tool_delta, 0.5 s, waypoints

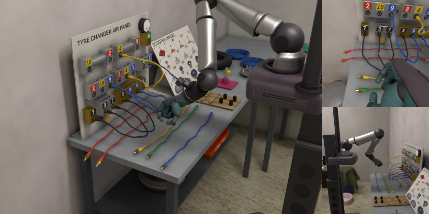R 17 674 1206, -33 87 -36, -64 7 77, 11, tips 18 29 107, 17 66 108, 7 44 74, -10 40 66, -21 39 59. Base. Camera 1616, 0 45 89, 100 -1 0

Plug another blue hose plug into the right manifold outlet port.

R469452604514500460501t500499500i500500500m500500500r500500500l500501499 B500500500
